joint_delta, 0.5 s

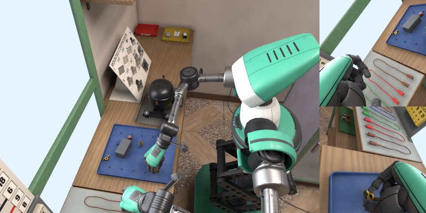R joints 90 11 -91 94 59 -55 35, 465 167 827, -1 0 -100, 58 82 -1, 4, tips 15 32 124, 16 59 125, 6 44 72, -10 40 63, -21 40 57. L joints 108 90 -76 100 105 -74 -17, 488 417 1037, 1 0 -100, -87 49 -1, 27, tips 16 -18 106, 17 -76 107, 6 -43 74, -10 -40 66, -21 -39 59. Torso joints 190. Base. Camera 374 719 1848, 9 -68 -73, -99 -14 0

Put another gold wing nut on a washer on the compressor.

R584626561651556394589496t500511498i501490498m500500494r500500496l501501497 L499500499500500502499500t500500500i500501500m500500499r500500500l501500499 T501 B500500500
